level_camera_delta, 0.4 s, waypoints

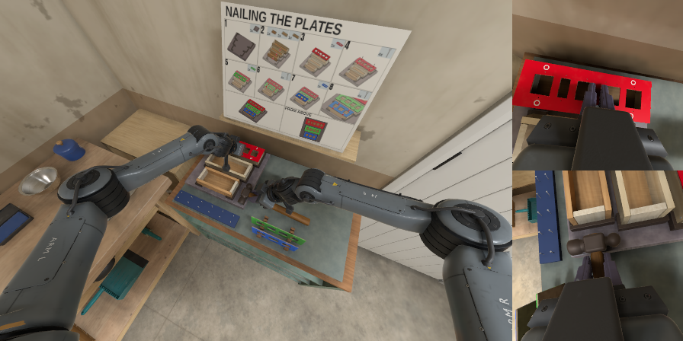R -8 662 290, -56 79 25, 41 0 91, 25. L -71 635 523, 26 77 58, 91 0 -41, 10. Base. Head 8 58. Camera 728, 0 85 53, 100 0 0

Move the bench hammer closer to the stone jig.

R500507500500500500476 L500500500500500500490 B500500500
